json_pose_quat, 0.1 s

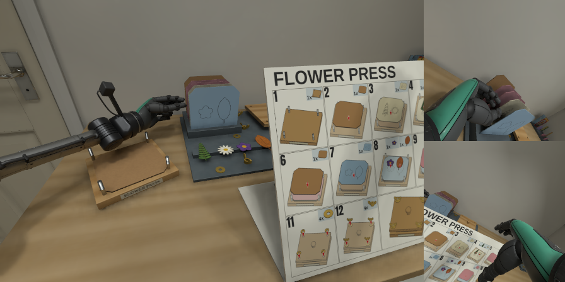R 449 -341 338, 43 0 -90, 90 0 43, 96, tips 15 -12 123, 21 106 124, 4 106 125, -13 107 122, -28 104 102. L 793 84 108, 27 -96 1, -96 -27 0, 8, tips 15 -35 125, 23 -58 125, 6 -58 125, -10 -40 66, -21 -39 59. Base. Head -1 13. Camera 239 -1 317, 85 -1 -52, -1 -100 0
{"right": {"position": [0.449, -0.341, 0.338], "rotation": [0.155, 0.691, 0.689, 0.153], "gripper": 0.096, "thumb": [0.015, -0.012, 0.123], "index": [0.021, 0.106, 0.124], "middle": [0.004, 0.106, 0.125], "ring": [-0.013, 0.107, 0.122], "little": [-0.028, 0.104, 0.102]}, "left": {"position": [0.793, 0.084, 0.108], "rotation": [0.428, 0.560, -0.425, 0.568], "gripper": 0.008, "thumb": [0.015, -0.035, 0.125], "index": [0.023, -0.058, 0.125], "middle": [0.006, -0.058, 0.125], "ring": [-0.010, -0.040, 0.066], "little": [-0.021, -0.039, 0.059]}, "base": [0.000, 0.000, 0.000], "head": [-0.013, 0.225]}

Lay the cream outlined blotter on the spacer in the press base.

{"right": {"position": [0.449, -0.341, 0.337]}, "left": {"position": [0.795, 0.081, 0.108], "rotation": [0.427, 0.561, -0.426, 0.567], "thumb": [0.015, -0.036, 0.125], "ring": [-0.010, -0.041, 0.065]}}
